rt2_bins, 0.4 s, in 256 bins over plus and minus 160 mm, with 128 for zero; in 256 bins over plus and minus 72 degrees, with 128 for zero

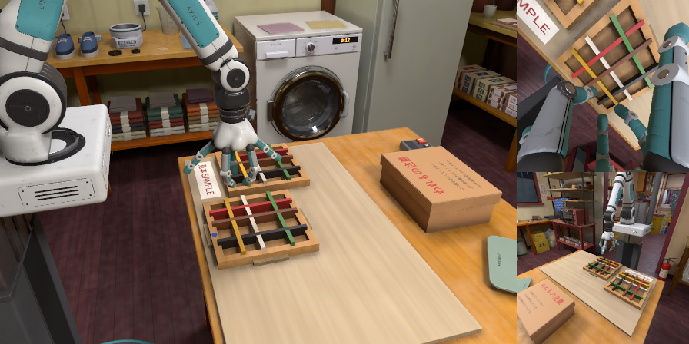R 443 35 178, 1 -1 -100, -1 -100 1, 40, tips 0 -28 146, 112 -36 130, 17 23 147, -17 23 147, -113 -37 129. Base. Camera 278 -823 710, 21 83 -51, 97 -25 -1

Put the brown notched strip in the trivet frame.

1 128 128 128 128 128 128 190 128 128 128 128 128 128 128 128 128 128 128 128 128 128 128 128 128 128
